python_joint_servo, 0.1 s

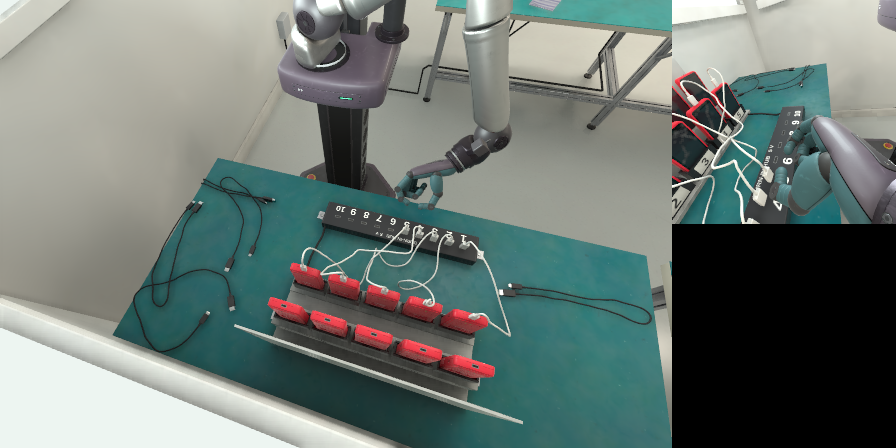R joints -76 61 -4 93 135 -73 39, 354 312 93, 76 -7 -64, -10 -100 0, 9, tips 18 30 107, 18 64 108, 7 43 74, -10 41 66, -21 39 59. Torso joints 743. Base. Camera 755 275 754, -42 -18 -89, -29 96 -6
arm.servo_j([-1.327, 1.060, -0.078, 1.628, 2.357, -1.270, 0.676])
arm.gripper.move(0.009)
arm.move_thumb(0.018, 0.030, 0.107)
arm.move_index(0.018, 0.064, 0.108)
arm.move_middle(0.007, 0.043, 0.074)
arm.move_ring(-0.010, 0.041, 0.066)
arm.move_little(-0.021, 0.039, 0.059)
torso.move(0.743)
base.move(0.000, 0.000, 0.000)

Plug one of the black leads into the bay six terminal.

arm.servo_j([-1.332, 0.992, -0.072, 1.659, 2.362, -1.302, 0.656])
arm.gripper.move(0.010)
arm.move_middle(0.007, 0.043, 0.073)
arm.move_ring(-0.010, 0.041, 0.065)
